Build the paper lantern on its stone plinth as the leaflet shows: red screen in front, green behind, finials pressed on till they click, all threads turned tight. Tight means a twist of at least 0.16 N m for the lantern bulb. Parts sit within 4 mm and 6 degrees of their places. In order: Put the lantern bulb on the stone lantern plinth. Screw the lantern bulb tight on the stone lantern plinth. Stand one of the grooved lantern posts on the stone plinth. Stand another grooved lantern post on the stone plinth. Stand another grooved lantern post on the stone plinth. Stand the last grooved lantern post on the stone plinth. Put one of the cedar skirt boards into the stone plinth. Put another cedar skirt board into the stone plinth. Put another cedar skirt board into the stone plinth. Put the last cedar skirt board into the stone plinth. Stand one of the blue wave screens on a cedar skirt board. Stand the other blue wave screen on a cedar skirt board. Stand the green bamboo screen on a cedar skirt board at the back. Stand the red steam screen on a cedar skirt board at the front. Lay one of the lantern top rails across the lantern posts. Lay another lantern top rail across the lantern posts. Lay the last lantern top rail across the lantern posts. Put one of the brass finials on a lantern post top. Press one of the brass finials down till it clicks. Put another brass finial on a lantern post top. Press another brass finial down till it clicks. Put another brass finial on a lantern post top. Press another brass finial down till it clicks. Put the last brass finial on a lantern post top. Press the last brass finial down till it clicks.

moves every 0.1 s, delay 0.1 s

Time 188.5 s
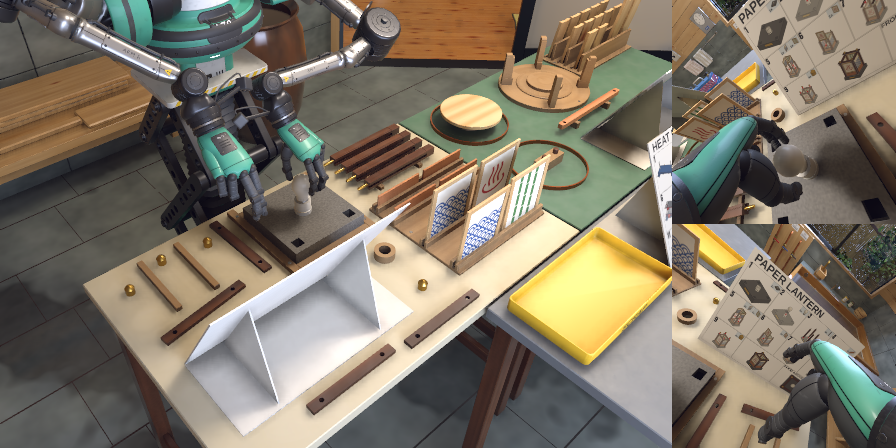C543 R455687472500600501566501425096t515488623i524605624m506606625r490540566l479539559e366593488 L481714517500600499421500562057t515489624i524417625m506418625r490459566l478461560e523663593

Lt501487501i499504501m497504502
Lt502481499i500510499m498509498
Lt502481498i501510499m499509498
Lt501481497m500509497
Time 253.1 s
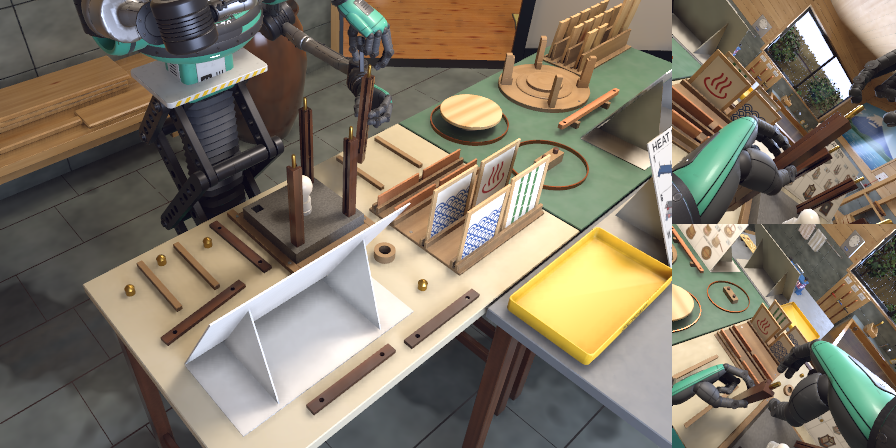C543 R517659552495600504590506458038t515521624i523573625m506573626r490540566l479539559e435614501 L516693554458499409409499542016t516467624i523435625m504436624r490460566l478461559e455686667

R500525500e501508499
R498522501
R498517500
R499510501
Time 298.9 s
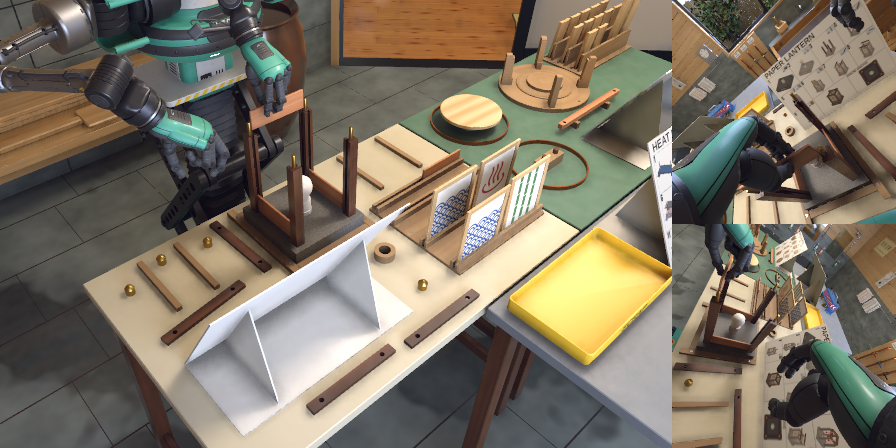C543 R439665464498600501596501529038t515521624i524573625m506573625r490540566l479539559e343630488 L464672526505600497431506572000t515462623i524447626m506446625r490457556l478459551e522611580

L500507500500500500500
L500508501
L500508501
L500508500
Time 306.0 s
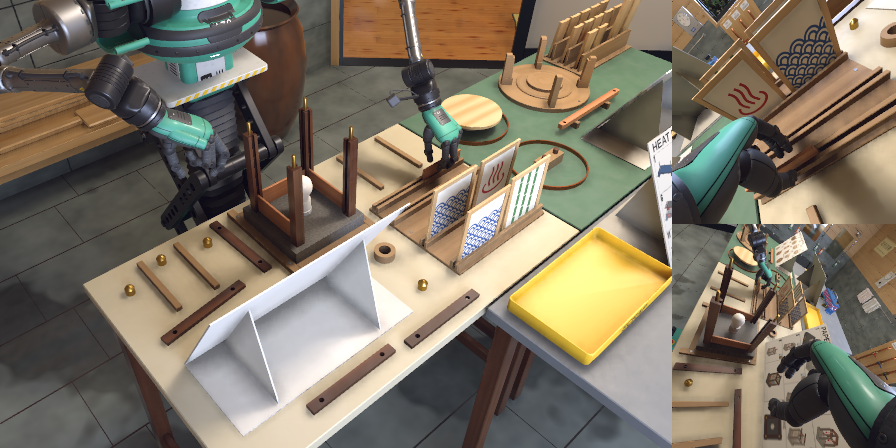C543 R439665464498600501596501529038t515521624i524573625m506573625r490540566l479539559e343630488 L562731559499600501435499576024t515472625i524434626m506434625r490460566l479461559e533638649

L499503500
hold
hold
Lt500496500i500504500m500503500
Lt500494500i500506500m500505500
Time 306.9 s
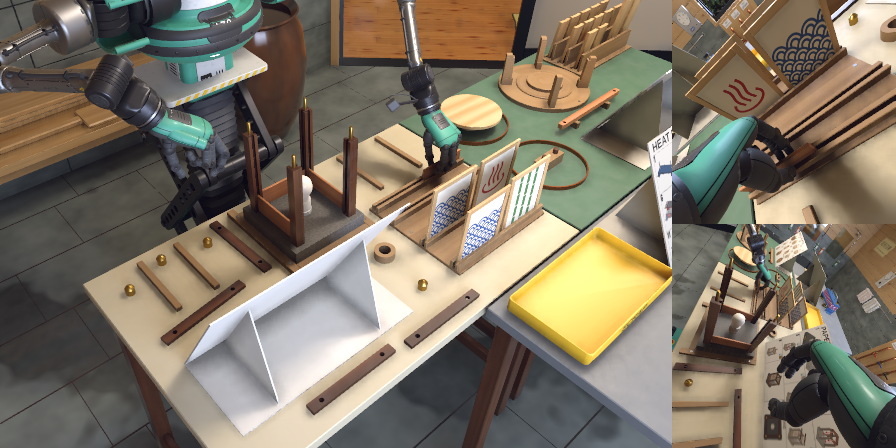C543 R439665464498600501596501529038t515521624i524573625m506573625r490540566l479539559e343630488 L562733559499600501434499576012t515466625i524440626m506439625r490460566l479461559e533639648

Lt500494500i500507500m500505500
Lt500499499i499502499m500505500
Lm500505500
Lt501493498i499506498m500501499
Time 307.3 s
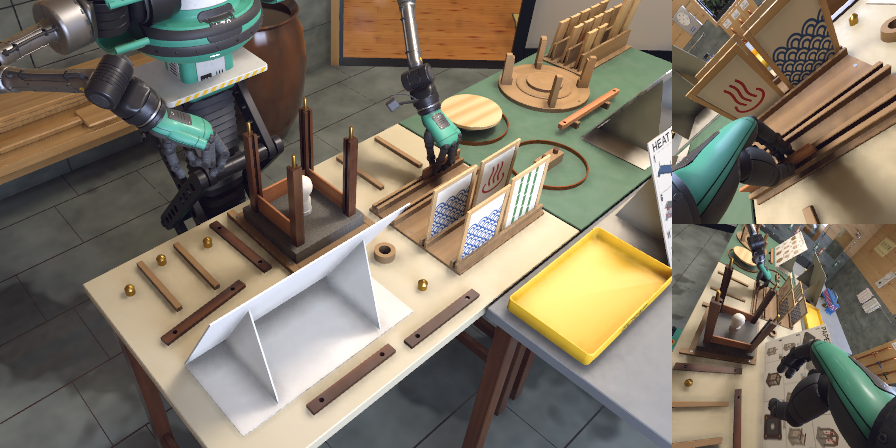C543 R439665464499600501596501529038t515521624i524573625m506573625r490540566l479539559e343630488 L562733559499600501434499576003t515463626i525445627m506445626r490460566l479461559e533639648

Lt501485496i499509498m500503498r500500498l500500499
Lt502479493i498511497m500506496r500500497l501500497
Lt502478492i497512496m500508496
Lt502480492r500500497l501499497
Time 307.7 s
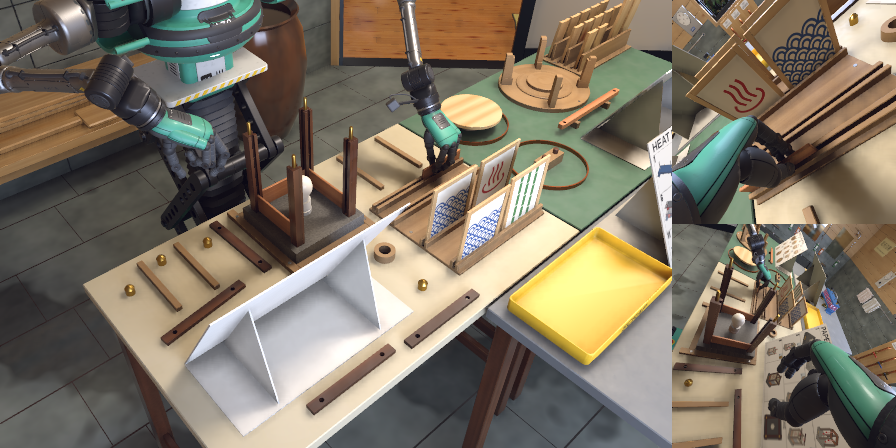C543 R439665464498600501596501529038t515521624i524573625m506573625r490540566l479539559e343630488 L562733559499600501434499576001t515461625i525446627m506445625r490460564l479461558e533639648

Li496513495r500500497l501500498
Ll500500498
Lr500500497l500500498
L500498500
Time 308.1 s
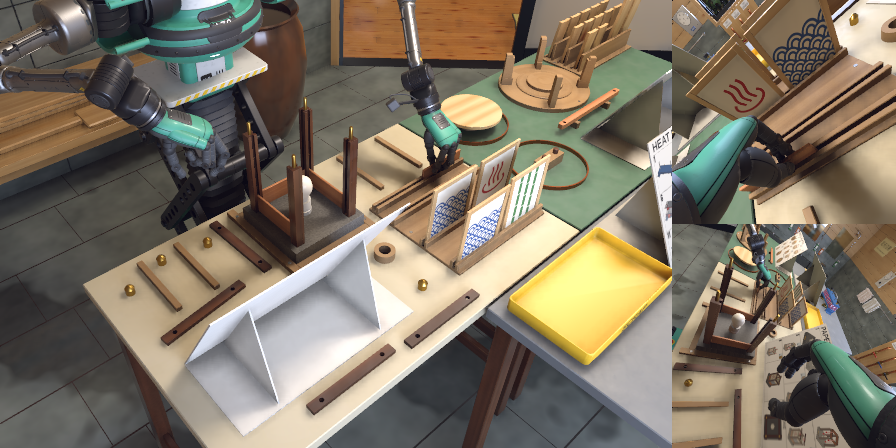C543 R439665464498600501596501529038t515521624i524573625m506573625r490540566l479539559e343630488 L562733559499600501434499575000t515461625i525446627m507446625r490460561l479460555e533639648

L500491500r500499497l500499498
L500482499
L497474496
L494471490r499499498l500499498
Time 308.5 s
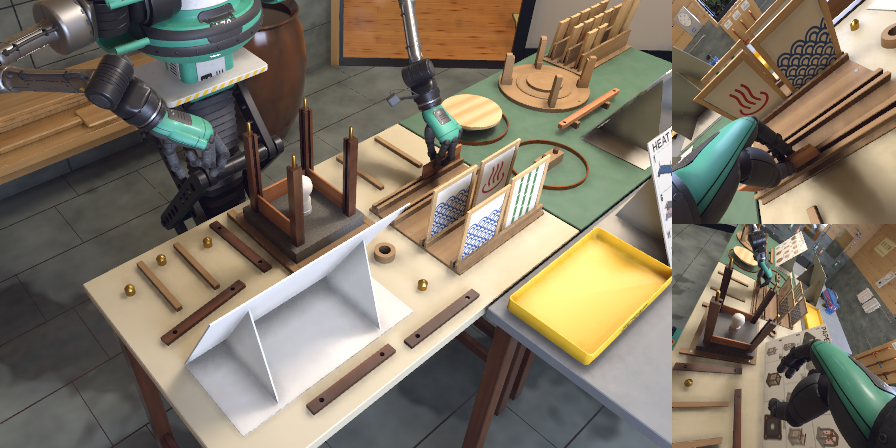C543 R439665464498600501596501529038t515521624i524573625m506573625r490540566l479539559e343630488 L562727559499600501434499575000t515461625i525447626m507445626r491459558l479459553e532637650

L486468478
L479466466
L473465458t503480493i497511496m498509495r500498499e509494476
L470465455500500500500e510493469
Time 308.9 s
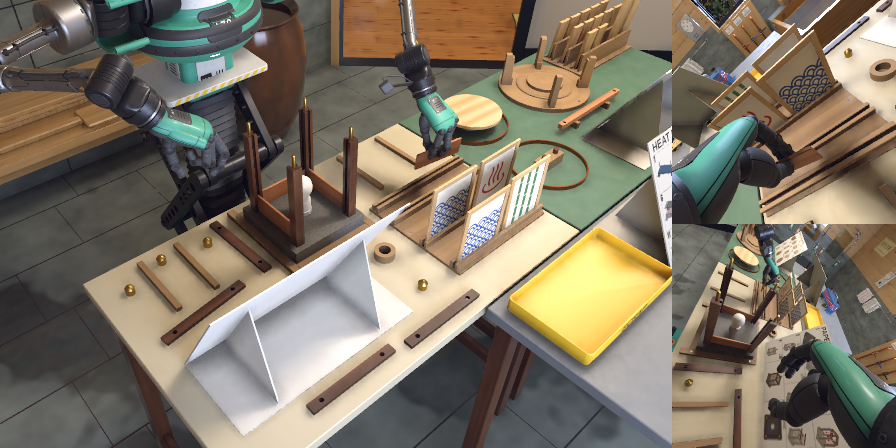C543 R439665464498600501596501529038t515521624i524573625m506573625r490540566l479539559e343630488 L556715549499600500434499576000t514461625i525447626m507445626r490459556l478459551e533636648

L468464455e509494465
L467464456e508494462
L467464456499499499500e506492459
L466464457e504490458
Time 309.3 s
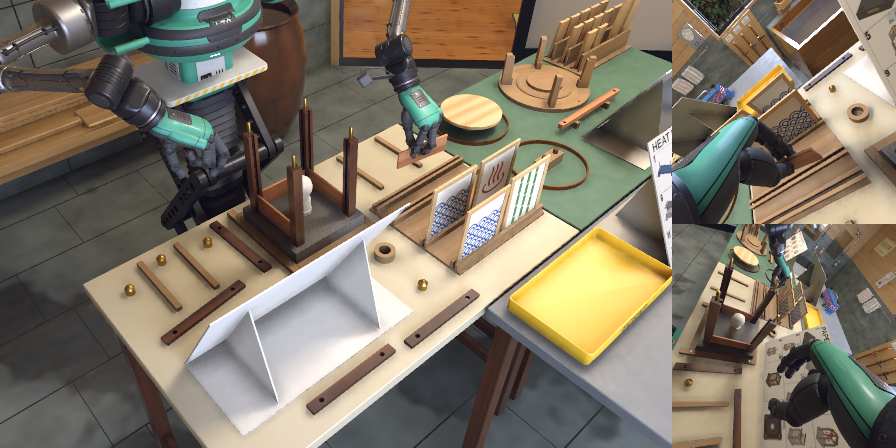C543 R439665464498600501596501529038t515521624i524573625m506573625r490540566l479539559e343630488 L542700530500600500434500575000t514461625i526448626m506445626r490457556l478459551e537633634

L465462458
L464463460
L462461462499499499500
L460461465t505480492i496510496e491485455
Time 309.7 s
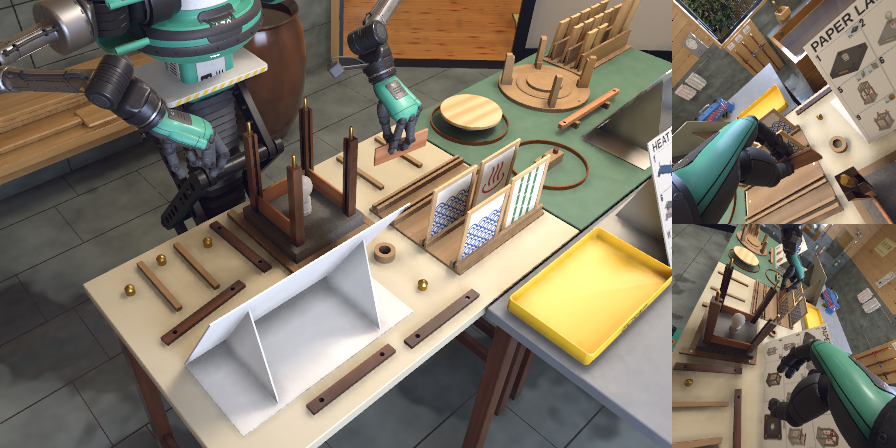C543 R439665464498600501596501529038t515521624i524573625m506573625r490540566l479539559e343631488 L527684512501600499433501575000t514461625i526448626m506445626r490457556l478459551e538629615

L457461469e488481457
L454462474499500500500e486480461
L450465481
L448470487
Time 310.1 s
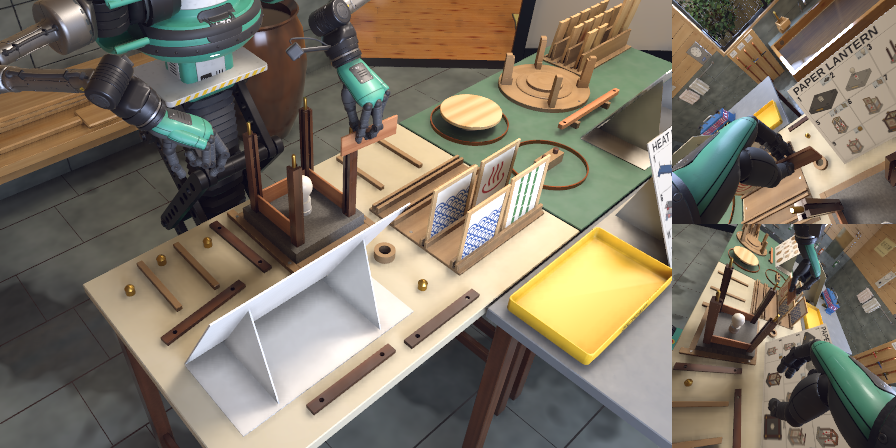C543 R439665464498600501596501529038t515521624i524573625m506573625r490540566l479539559e343630488 L509668500501600498433502574000t514461625i525447626m506445625r490457556l478459551e533622597

L453482495500499499500
L462494501
L476504503500500500500
L489509502
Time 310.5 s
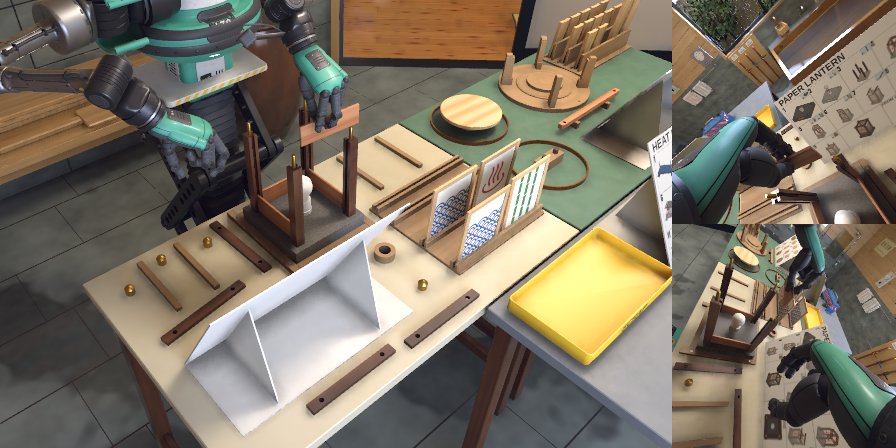C543 R439665464498600501596501529038t515521624i524573625m506573625r490540566l479539559e343630488 L490662498503600498432503573000t514461625i525447626m506445625r490457556l478459551e527617585

L497508501
hold
hold
hold
L500500501499498500500
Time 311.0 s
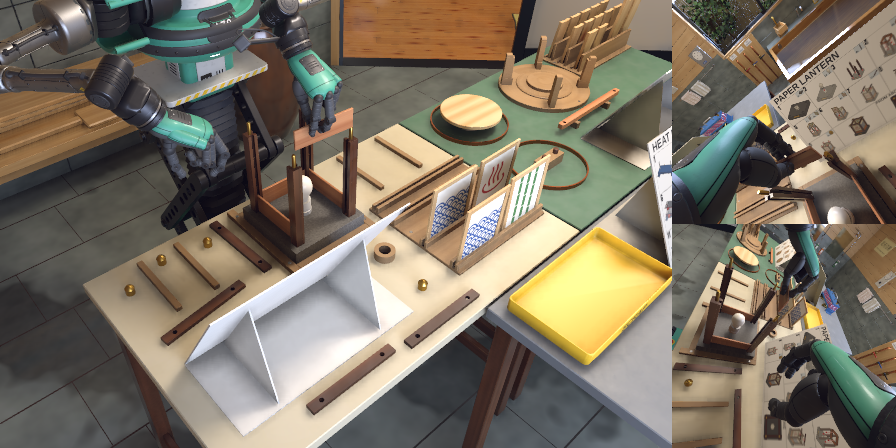C543 R439665464499600501596501529038t515521624i524573625m506573625r490540566l479539559e343630488 L489664498502600498432503574000t514461625i525447626m506445625r490457556l478459551e526618584

L500501501498496500500
L500502501498495500500
L499502501498495500500
L499506501499496500500e499501498
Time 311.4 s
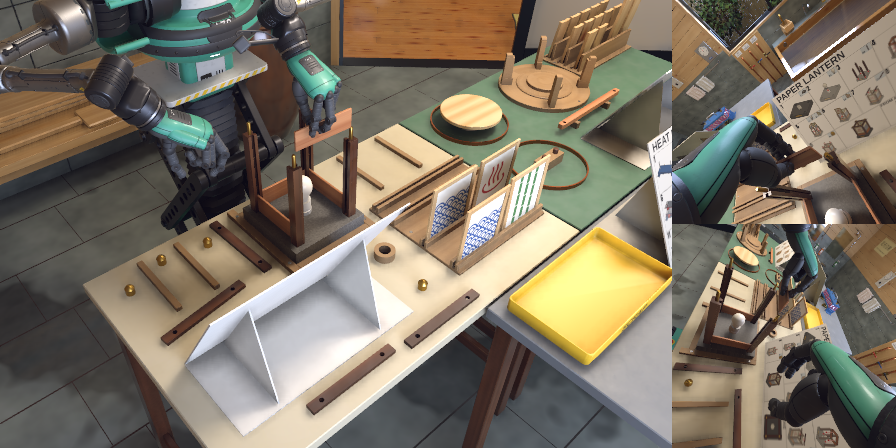C543 R439665464498600501596501529038t515521624i524573625m506573625r490540566l479539559e343630488 L489665498502600496428505569000t514461625i525447626m506445625r490457556l478459551e526619583

L500511501e500500500
L500513500e501505500
L500512500e501506500
L500510500e501505500
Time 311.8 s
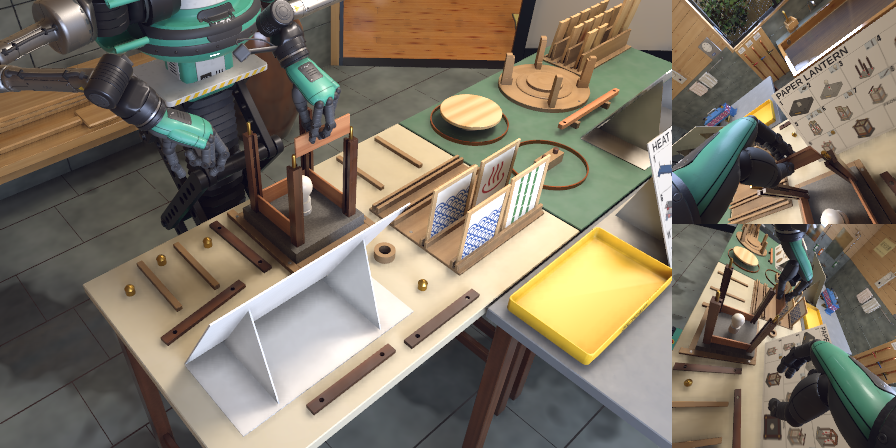C543 R439665464499600501596501529038t515521624i524573625m506573625r490540566l479539559e343630488 L489670499502600495427505568000t514461625i525447626m506445625r490457556l478459551e526620583

hold
Li496512496m500510495
hold
hold
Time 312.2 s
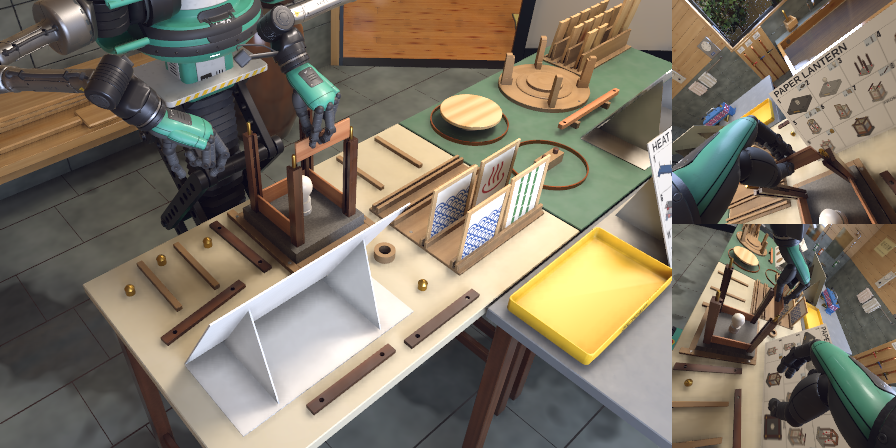C543 R439665464499600501596501529038t515521624i524573625m506573625r490540566l479539559e343630488 L489671498502600495427505568000t515461625i525447627m506445625r490457556l478459551e526621583

hold
L501501500
L500504501
L500507501
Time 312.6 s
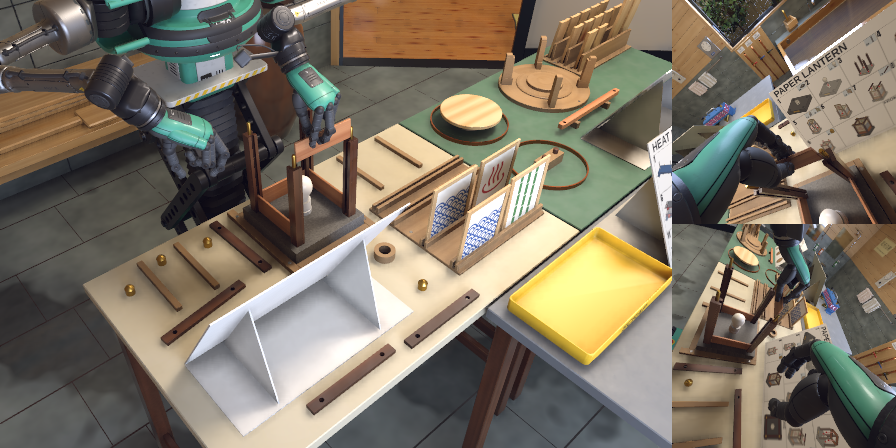C543 R439665464498600501596501529038t515521624i524573625m506573625r490540566l479539559e343630488 L489672498502600495427505568000t514461625i525448626m507445625r490457556l478459551e526621583

L500508500499500500500
L500508500
L500509501
L500511501
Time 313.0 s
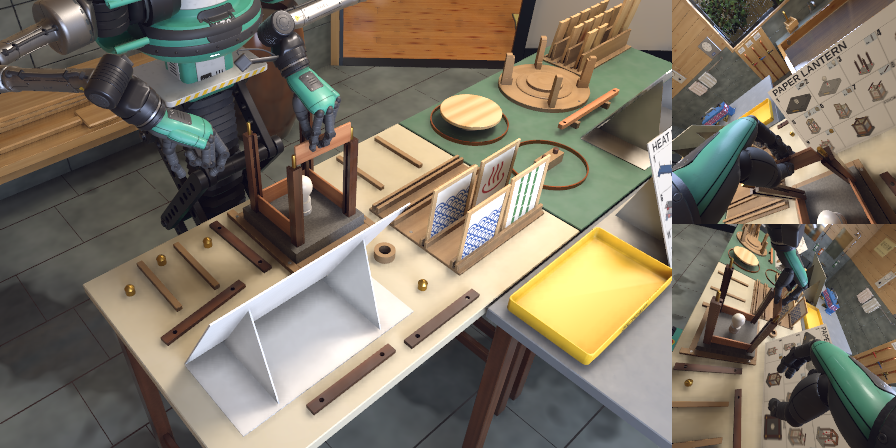C543 R439665464499600501596501529038t515521624i524573625m506573625r490540566l479539559e343630488 L489674498502600494427506568000t514461625i525448626m507445625r490457556l478459551e526622583

L500511500
L500508499
hold
hold
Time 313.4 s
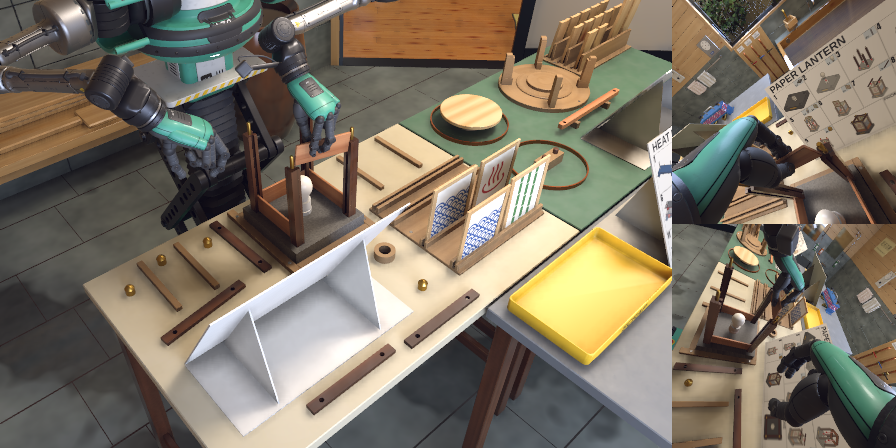C543 R439665464498600501596501529038t515521624i524573625m506573625r490540566l479539559e343630488 L489677498502600494426505568000t515462625i524448626m507445625r490457556l478459551e526624583

hold
hold
L500499500t505480493i497510496
hold
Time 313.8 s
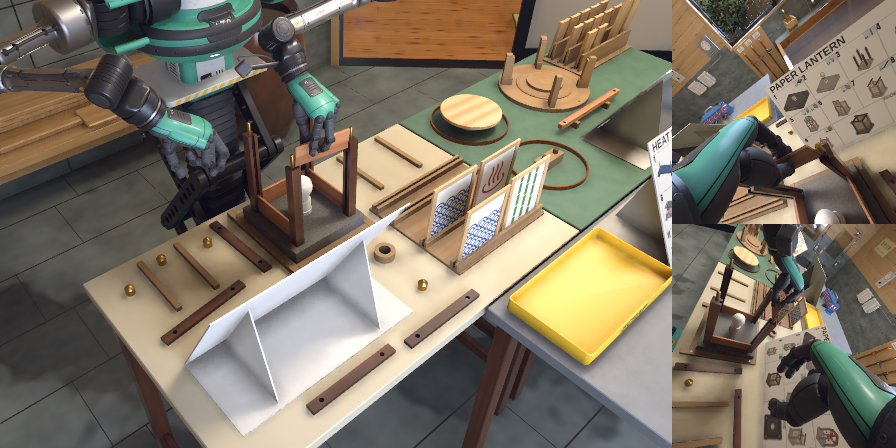C543 R439665464499600501596501529038t515521624i524573625m506573625r490540566l479539559e343630488 L489677499502600494427506568000t515462625i524448626m507445625r490457556l478459551e526624583

hold
L500499501
hold
hold
L500493500
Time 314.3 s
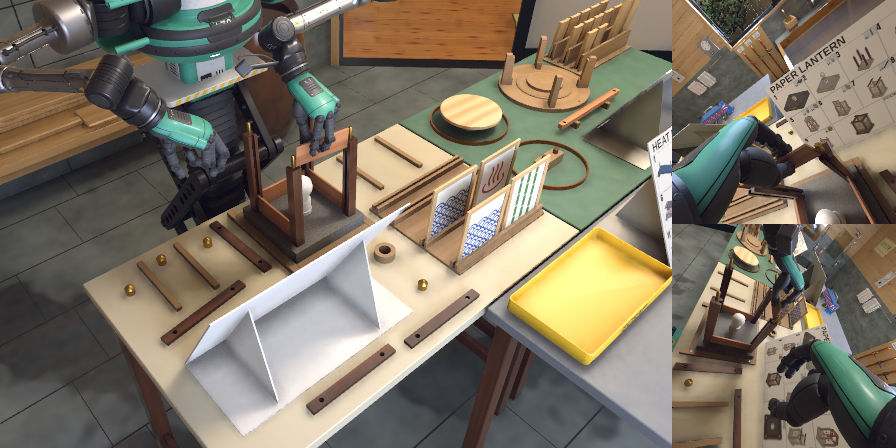C543 R439665464499600501596501529038t515521624i524573625m506573625r490540566l479539559e343630488 L489676499502600494427506568000t515462625i525447626m507445625r490457556l478459551e526624583

L500487500
L500483500
L500485501
L500490500
